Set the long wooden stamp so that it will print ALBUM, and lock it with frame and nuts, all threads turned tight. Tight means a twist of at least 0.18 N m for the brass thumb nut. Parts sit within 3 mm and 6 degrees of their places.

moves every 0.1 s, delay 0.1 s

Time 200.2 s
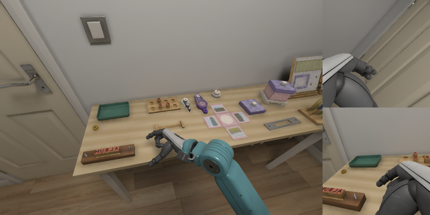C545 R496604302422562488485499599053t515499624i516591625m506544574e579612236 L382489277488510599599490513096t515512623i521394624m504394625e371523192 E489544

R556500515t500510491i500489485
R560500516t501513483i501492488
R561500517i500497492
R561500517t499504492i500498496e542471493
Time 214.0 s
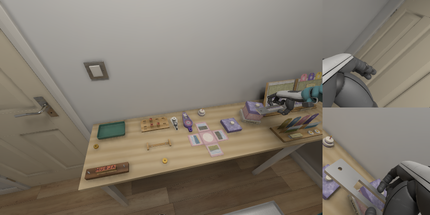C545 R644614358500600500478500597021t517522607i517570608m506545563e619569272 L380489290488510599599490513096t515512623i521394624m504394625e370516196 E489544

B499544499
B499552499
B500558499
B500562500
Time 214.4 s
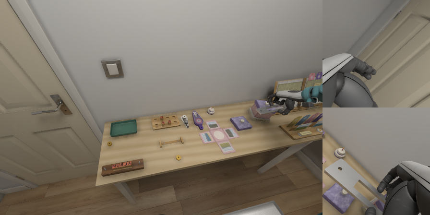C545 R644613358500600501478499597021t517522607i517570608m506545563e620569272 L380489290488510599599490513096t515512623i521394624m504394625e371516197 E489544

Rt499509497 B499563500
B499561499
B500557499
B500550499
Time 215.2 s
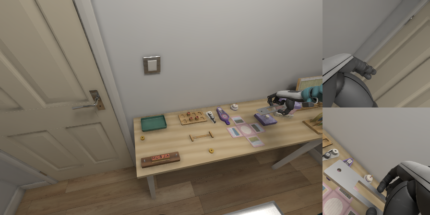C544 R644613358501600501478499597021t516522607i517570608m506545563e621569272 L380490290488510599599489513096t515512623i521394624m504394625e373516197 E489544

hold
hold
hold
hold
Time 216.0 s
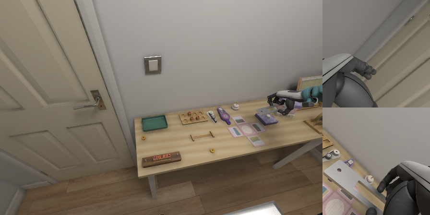C545 R644613358501600501478500597021t516522607i517570608m506545563e620569272 L380489290488510599599490513096t515512623i521394624m504394625e371516197 E489544

hold
R491500498
R481500495
R468500492
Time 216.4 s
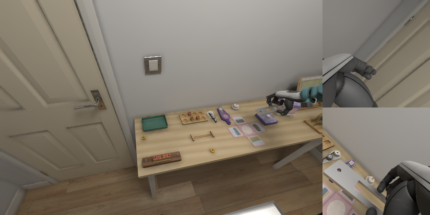C545 R640613357501600501478500597021t516522607i517570608m506545563e621571269 L380489290488510599599490513096t515512623i521394624m504394625e372516197 E489544

R458499489
R451499487
R448500487
R446500487
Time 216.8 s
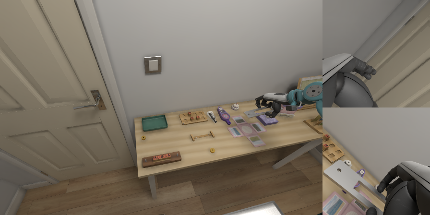C545 R620613352501600501478500598021t516522607i517570608m506545563e622576259 L380489290488510599599490513096t515512623i521394624m504394625e372516197 E489544

R446499487500501501500
R446499487
R446500487
R446500487
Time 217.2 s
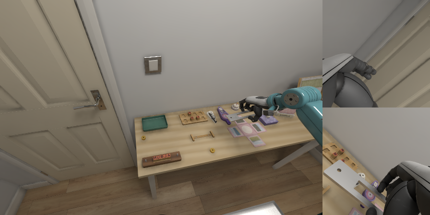C545 R597613347501600501479499598021t516522607i517570608m506545563e620581255 L380490290488510599599490513096t515512623i521394624m504394625e372516197 E489544

R446500487
R446499487t502508497
R446500486e482517511
R446501486499501501500
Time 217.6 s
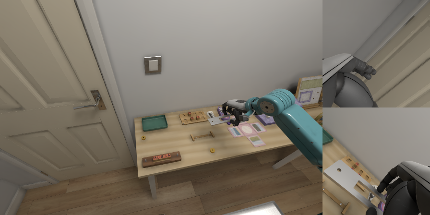C545 R573613341501600501479499598021t517522607i517570608m506545563e614587258 L380489290488510599599490513096t515512623i521394624m504394625e372516197 E489544

R446501487
R447502487
R447504487
R447506487
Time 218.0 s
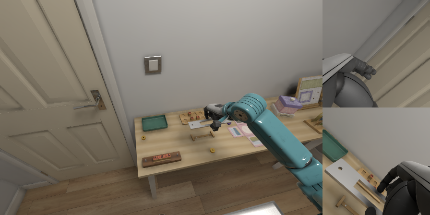C545 R550614335500600500480500598021t518522607i517570608m506545563e603595265 L380489290488510599599490513096t515512623i521394624m504394625e372516197 E489544

R447508487
R447511487
R448515487500501500500
R450519487
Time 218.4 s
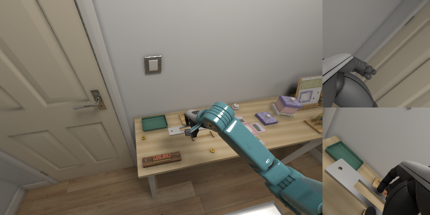C545 R527619330500600500481500598021t518522607i517570608m506545563e586603269 L380489290488510599599490513096t515512623i521394624m504394625e372516197 E489544

R452523488
R456529489
R460534490500500501500
R468539491t499508497
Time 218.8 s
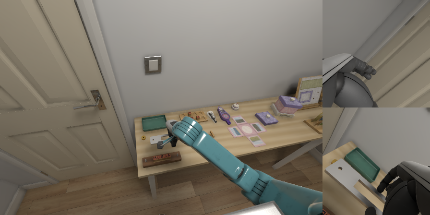C545 R508631325500600500481500598021t518522607i517570608m506545563e572608267 L380489290488510599599490513096t515512623i521394624m504394625e372516197 E489544

R476541494
R486538496
R493531498
R498523499
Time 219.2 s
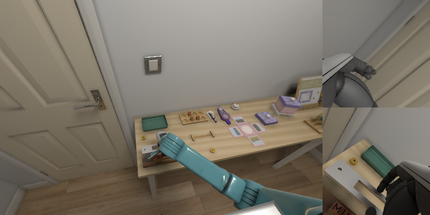C545 R501647323500600500481500598021t517522607i517570608m506545563e568611262 L380489290488510599599490513096t515512623i521394624m504394625e372516197 E489544

R499516499
R500508500
hold
hold
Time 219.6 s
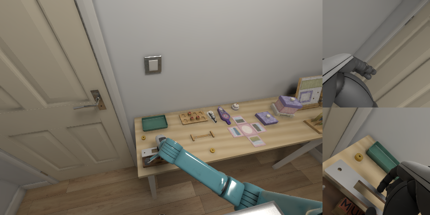C545 R500651323500600500481500598021t517522607i517570608m506545563e568611261 L380489290488510599599490513096t515512623i521394624m504394625e372516197 E489544

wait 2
R501502493500500501500
R503504487499500503500e509501492
R504506485499500503500e512501490
R503507487500500503500e510501489
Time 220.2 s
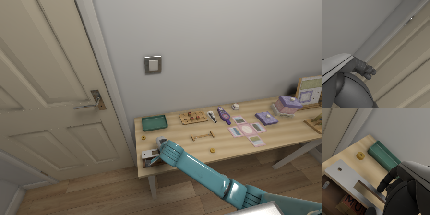C545 R501653320497600499481500598021t517522607i517570608m506545563e571611258 L380489290488510599599490513096t515512623i521394624m504394625e372516197 E489544

R502509492500500502500
R500508497
R500506500
R500504500500499500500
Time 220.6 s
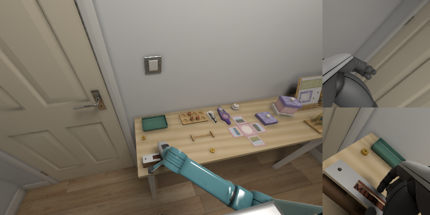C545 R502656317495600499481500598021t517522607i517570608m506545563e572612256 L380489290488510599599490513096t515512623i521394624m504394625e372516197 E489544

R500502500500500500500
R500501500500502500500
R500502500
R500503500500500500500
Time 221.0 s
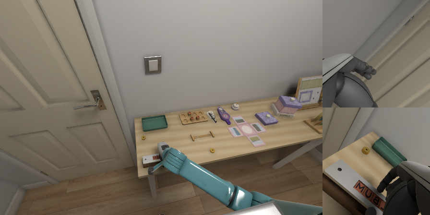C545 R502657317495600499482500598021t517522607i517570608m506545563e572612255 L380489290488510599599490513096t515512623i521394624m504394625e372516197 E489544

R500505500500499500500
R500507500
R500507500
R500505500
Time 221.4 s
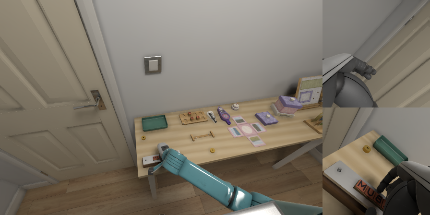C545 R502660317495600499482500598021t517522607i517570608m506545563e572612255 L380489290488510599599490513096t515512623i521394624m504394625e372516197 E489544

R500503500
R500502500
hold
hold
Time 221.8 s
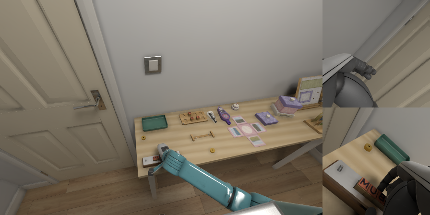C545 R502661317495600499482500598021t517522607i517570608m506545563e572612255 L380489290488510599599490513096t515512623i521394624m504394625e372516197 E489544

hold
R500500500t500504499i501495498
Rt499500500i500499500
Rt500499500i500501500
Rt500498500i500502500
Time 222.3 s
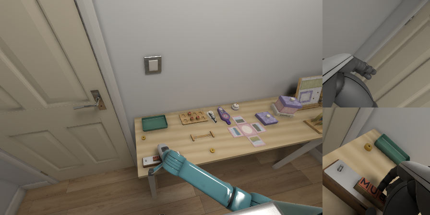C545 R502661317495600499482500598021t516521607i517571608m506545563e572612255 L380489290488510599599490513096t515512623i521394624m504394625e372516197 E489544

Rt500497500i500503500
Rt500496500i500503500
Rt499494501i499507500m500499504
Rm500498507
Rt499498500m500499507
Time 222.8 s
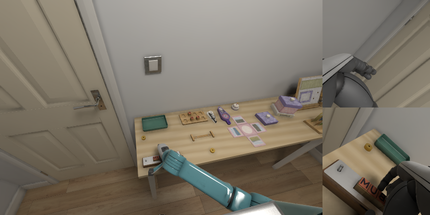C545 R502661317495600499482500598029t516516608i516576608m506544565e572612255 L380489290488510599599490513096t515512623i521394624m504394625e372516197 E489544

hold
R500497500m500500505
R501489500m500500505
R501483500m500501506
